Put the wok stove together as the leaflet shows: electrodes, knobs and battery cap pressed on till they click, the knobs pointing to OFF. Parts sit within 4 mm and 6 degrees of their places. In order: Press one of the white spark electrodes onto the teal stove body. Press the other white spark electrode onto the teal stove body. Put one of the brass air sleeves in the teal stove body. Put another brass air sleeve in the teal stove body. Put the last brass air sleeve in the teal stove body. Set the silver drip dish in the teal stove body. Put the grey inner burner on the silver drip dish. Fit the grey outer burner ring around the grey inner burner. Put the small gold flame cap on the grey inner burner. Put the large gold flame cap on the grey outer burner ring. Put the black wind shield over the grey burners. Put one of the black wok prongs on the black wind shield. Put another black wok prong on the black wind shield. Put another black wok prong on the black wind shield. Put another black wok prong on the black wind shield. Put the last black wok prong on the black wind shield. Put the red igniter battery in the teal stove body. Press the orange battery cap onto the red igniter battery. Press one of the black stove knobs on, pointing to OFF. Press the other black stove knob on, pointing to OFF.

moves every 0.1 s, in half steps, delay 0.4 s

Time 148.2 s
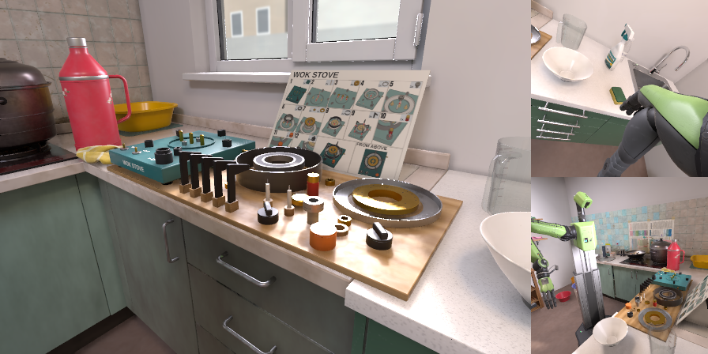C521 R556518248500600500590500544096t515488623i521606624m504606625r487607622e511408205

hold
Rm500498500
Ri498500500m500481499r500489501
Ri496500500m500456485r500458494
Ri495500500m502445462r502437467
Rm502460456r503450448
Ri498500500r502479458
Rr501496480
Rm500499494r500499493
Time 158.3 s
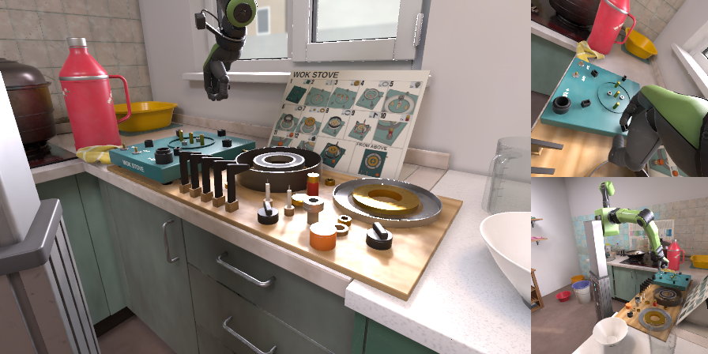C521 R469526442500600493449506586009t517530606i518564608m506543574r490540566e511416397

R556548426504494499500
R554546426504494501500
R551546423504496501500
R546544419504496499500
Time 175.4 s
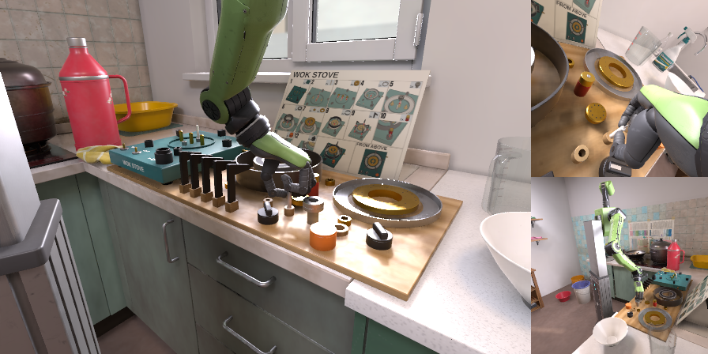C521 R507564386502600497600497492000t518535606i518557608m506543574r490540566e495462342

R502490499500496500500t502514492i503488492m500500497
R500482500500494500500t502513493m500500497r500500497
R499468502500490500500t502514493i502486492m500500497r500500497
R496454507500484500500m500500497
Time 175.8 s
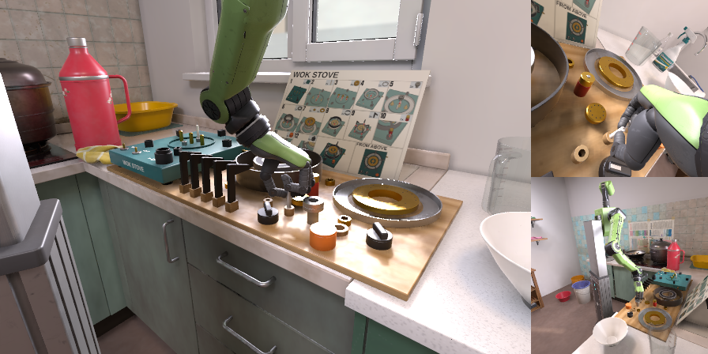C521 R507564386502600497600497492000t517536606i519555607m507543574r490540565e495462342

R485450529498476501500t502514492m500500497r500501497
R474454555498468501500
R464464577497464503500i503486491m500500497r500501497
R455474590497464503500
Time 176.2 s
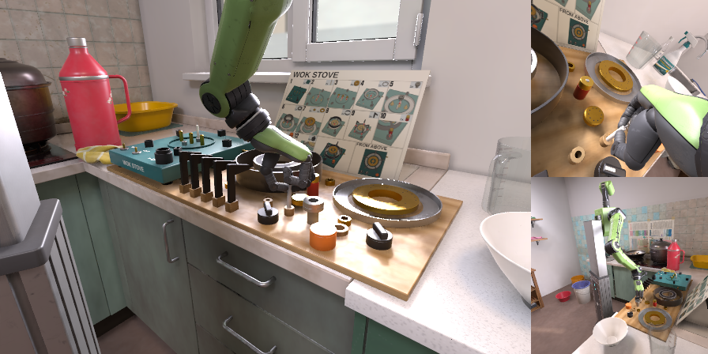C521 R508560387503600497600497497000t517537605i519555607m507543569r490540561e499458342

R450480595499464504500
R448484596499462504500m500501498r500501499
R444488595499462504500
R441492592499464504500
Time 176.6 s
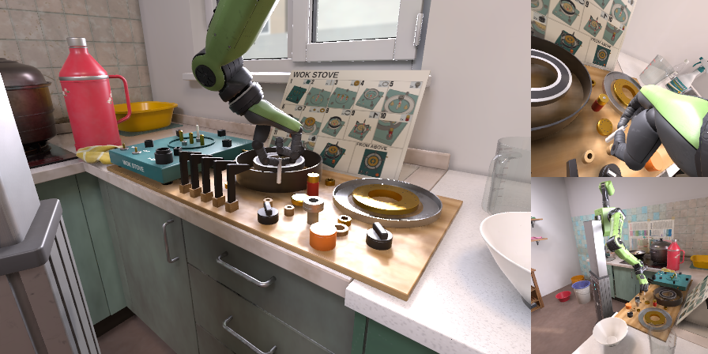C521 R504551395503600496599498516000t517536606i519554608m507543567r490541558e504453347

R438496588500464506500
R433498587502462506500
R431498586502464506500
R430500584501464504500
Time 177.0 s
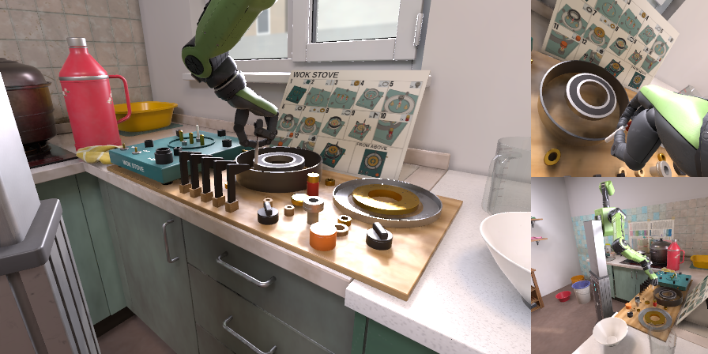C521 R491547418501600495589502546000t517536606i519554608m507544563r490542556e501458355

R428502583501464504500
R427500581503464503500
R428498583504464501500
R428498583504464499500
